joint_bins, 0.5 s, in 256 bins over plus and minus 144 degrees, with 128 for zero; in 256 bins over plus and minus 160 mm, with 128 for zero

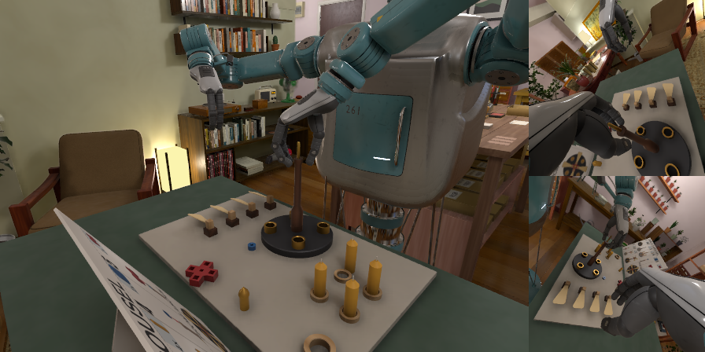R joints 58 73 -35 120 103 -76 -22, 408 -268 230, 0 0 -100, 42 91 0, 35, tips 15 22 124, 21 72 125, 4 72 125. L joints 132 22 -123 127 66 -36 71, 395 3 192, 0 1 -100, -65 76 1, 25, tips 15 -26 125, 23 -67 125, 6 -67 126. Torso joints 299. Base. Camera 842 392 382, -63 -69 -36, -74 68 -2

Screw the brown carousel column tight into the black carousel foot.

128 128 128 128 128 128 128 94 128 128 128 128 128 128 128 128 128 127 114 135 125 136 96 174 68 128 128 128 128 128 128 128 128 128 128 128 128 128
